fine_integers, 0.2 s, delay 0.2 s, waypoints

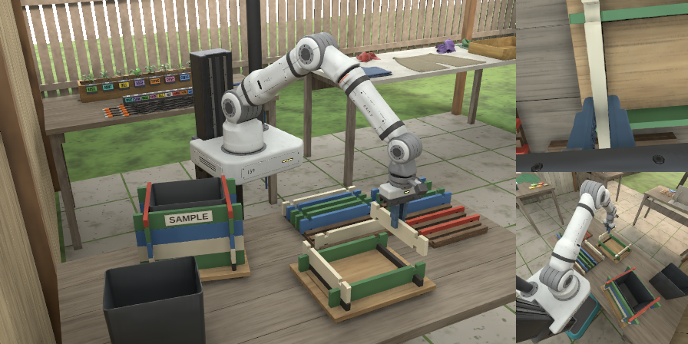R 690 112 168, 0 0 -100, -18 -98 0, 11. Base. Camera 1488 -856 880, -77 49 -41, 55 83 -3
69019,11208,16771,31282,-2892,-2,1140,0,0,0

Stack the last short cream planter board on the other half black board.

68976,11239,13726,31310,-2709,-61,40,-19,0,0
